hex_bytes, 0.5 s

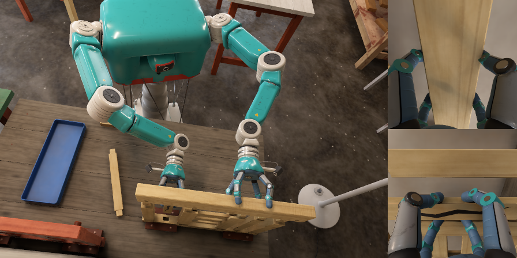R 33 835 176, -10 0 -100, 70 71 -7, 41, tips 0 -27 122, 27 0 122, 0 28 122, -28 0 122. L 232 632 133, -10 0 -99, 70 -71 -7, 95, tips 0 54 123, 54 0 123, 0 -55 123, -53 0 123. Base. Camera 1026, 12 87 48, 99 -14 0

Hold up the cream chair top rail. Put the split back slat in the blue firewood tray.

8496913E66A3A30941CA88008008008008008008008008008008008008008008008008008005C3800800800800800800800800800800800800800800800
